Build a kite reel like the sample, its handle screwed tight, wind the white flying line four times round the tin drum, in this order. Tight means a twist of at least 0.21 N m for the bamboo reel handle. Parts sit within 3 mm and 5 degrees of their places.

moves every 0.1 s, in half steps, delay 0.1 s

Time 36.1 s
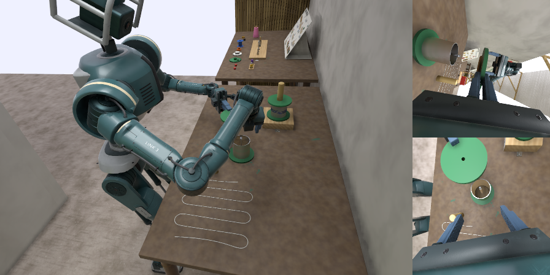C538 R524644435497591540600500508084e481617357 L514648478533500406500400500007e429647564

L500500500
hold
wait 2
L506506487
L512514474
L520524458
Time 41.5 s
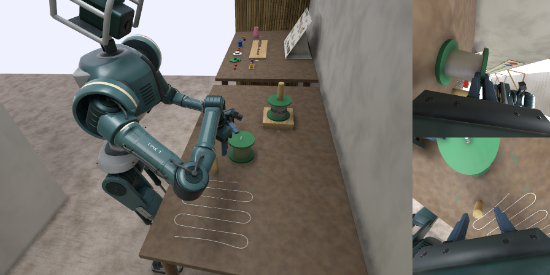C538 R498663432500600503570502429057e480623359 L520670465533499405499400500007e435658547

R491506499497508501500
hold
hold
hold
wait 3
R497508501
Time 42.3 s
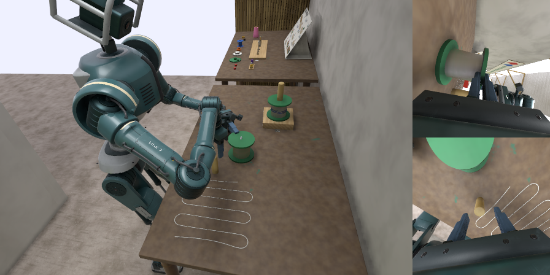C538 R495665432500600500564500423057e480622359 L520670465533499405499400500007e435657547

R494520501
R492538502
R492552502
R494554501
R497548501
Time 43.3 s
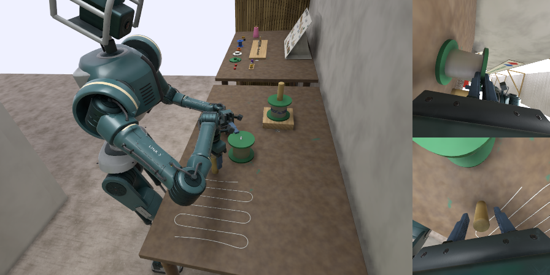C538 R493680433500600500564500423057e476628359 L520670465533499405499400500007e435657547

R502500501500500500460
R500500500500500500460
R500500500500500500460
R500500500500500500464
hold
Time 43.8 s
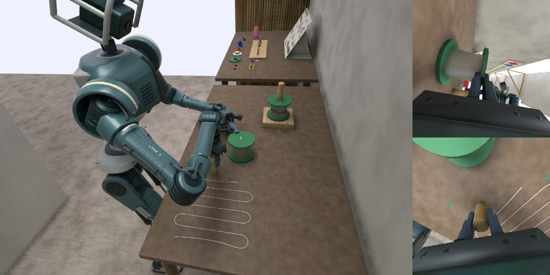C538 R494680433500600500564500423027e476628359 L520670465533499405499400500007e435657547

hold
hold
R500488500
R500474500
R504460500500498500500
R506450502500496500500
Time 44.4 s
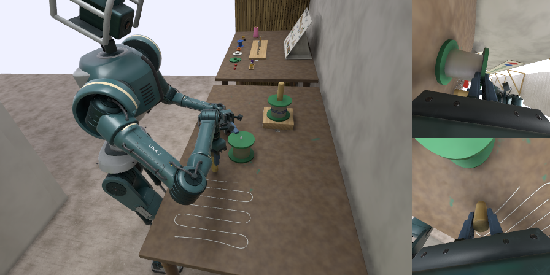C538 R494676433500600500564500423027e477627359 L520670465533499405499400500007e435657547

R506450506500488500500
R507456507499478502500
R510462507499470502500
R512464508500464500500
R512466510500462500500
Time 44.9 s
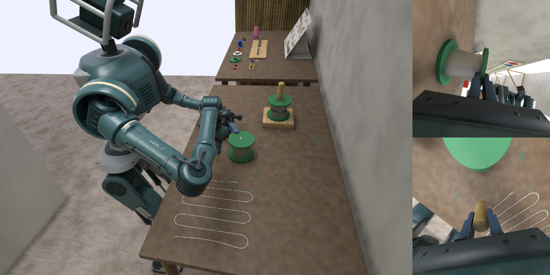C538 R496664434500600500578500437027e482621361 L520670465533499405499400500007e435657547

R514468511500462500500
R514472511500462500500e518470509
R515474510500462500500e520456506
R515474510500464500500e519458508
R516476513502464501500
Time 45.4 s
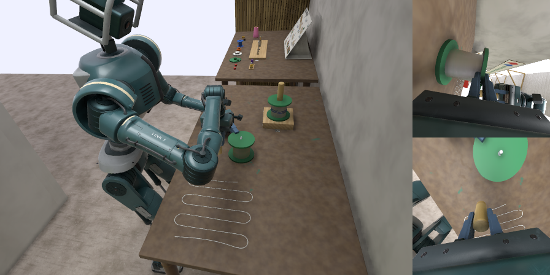C538 R499656437500600499595500469027e487613363 L520670465533499405499400500007e435657547

R517480514502462501500
R517480514500462500500
R519482515500464500500
R519484515500462500500
R521486516501462498500
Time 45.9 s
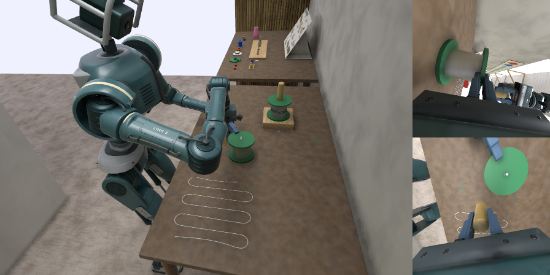C538 R504651441500600500600500504027e490607367 L520670465533499405499400500007e435658547

R522488517501462498500
R522490517500464500500
R522490517500464500500
R521492519500462500500
R523494520500462500500
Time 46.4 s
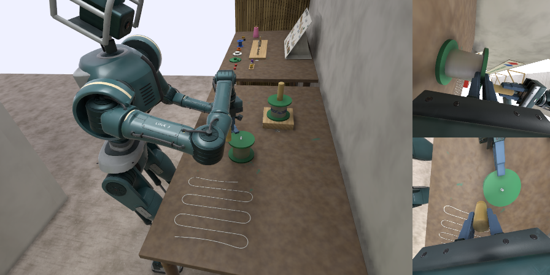C538 R510647445500600500592500539027e493604372 L520670465533499405499400500007e435658547

R526494519500464500500
R526494519500464500500
R526496519500462500500
R526496519501462498500
R526496519501464498500
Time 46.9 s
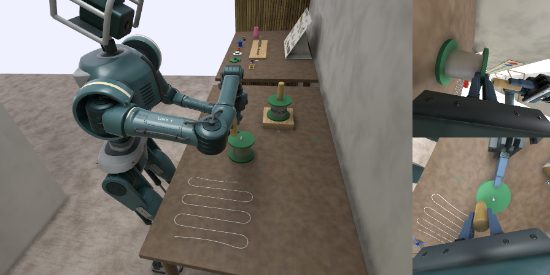C538 R517646451500600500573500569027e495601379 L520670465533499405499400500007e435658547

R523498520500464500500
R521504519502464501500
R521508516502466501500
R517518511500476500500
R511524509499486497500
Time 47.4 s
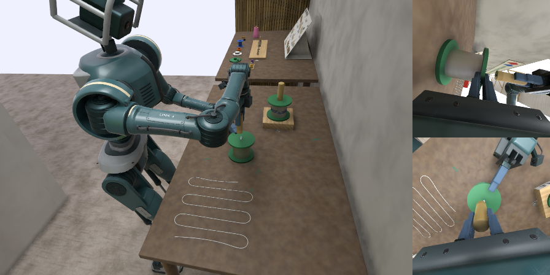C538 R523647455500600500546500589027e497600385 L520670465533499405499400500007e435658547

R507524504
R503518502
R500512500
R500504500
hold
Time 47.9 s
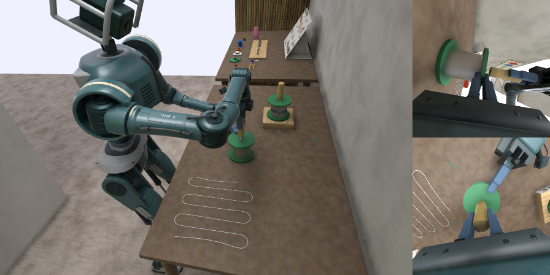C538 R524652456501600500543500590027e497602386 L520670465533499405499400500007e435658547

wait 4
R502502501
R503506499
R503512499501498503500
R503516499
R502516501500500500500
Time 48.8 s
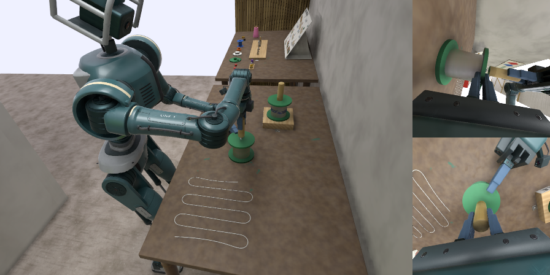C538 R525653456500600500543500590027e497602386 L520670465533499405499400500007e435658547

R500514500
R500512500
R501512498
hold
R503504499
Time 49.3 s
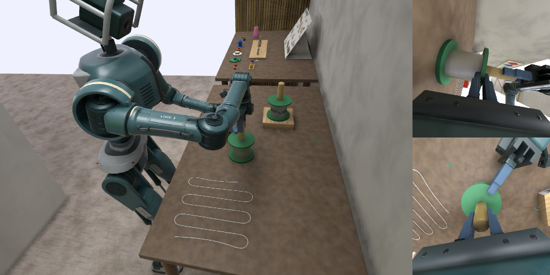C538 R524656456500600500543500590027e496604386 L520670465533499405500400500007e435658547

hold
hold
R503506499500534500500
R503506499500570500500
R503506499500592500500
R503506499500606500500
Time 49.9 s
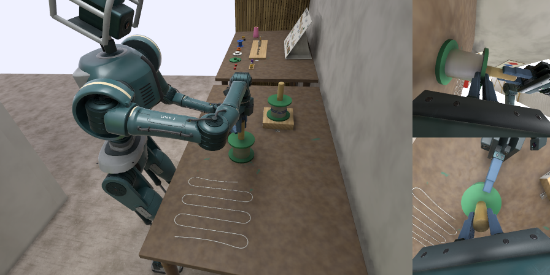C538 R524656456500600500570500571027e496605387 L520670465533499406499400500007e435658547

R503506499500612500500
R503506499500612500500e496520502
R503506499500612500500
R503506499498612499500
R504506500498612499500
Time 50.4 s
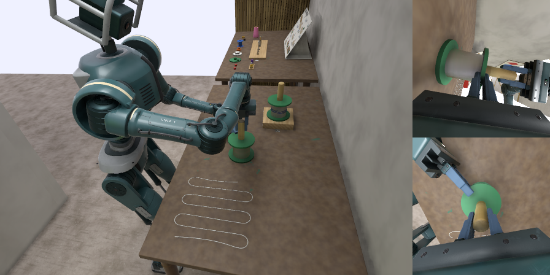C538 R524656456500600500597500477027e496608387 L520670465533499406500400500007e435658547

R504506500500612500500
R503506499500612500500
R503506499498612499500e494522506
R503506499498614499500
R504506498500614500500
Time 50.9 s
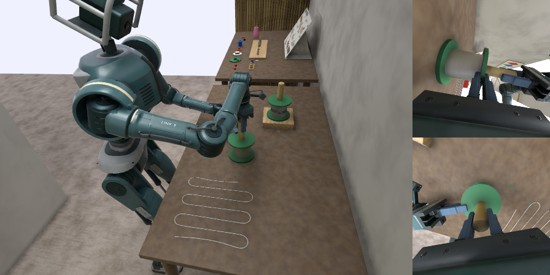C538 R524656456500600500529500404027e495612388 L520670465533499406500400500007e435658547

R504506498500612500500e500502500
R506506499498612499500
R504506498500614500500
R504506498500614500500e500502500
R504506498499614502500
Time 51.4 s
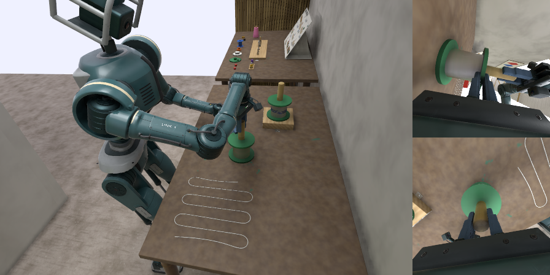C538 R524656456500600500431501427027e494615389 L520670465533499406500400500007e435658547

R504506498499610502500
R504506498500600500500
R504506498500582500500
R504506498499548502500
R502506497500518500500
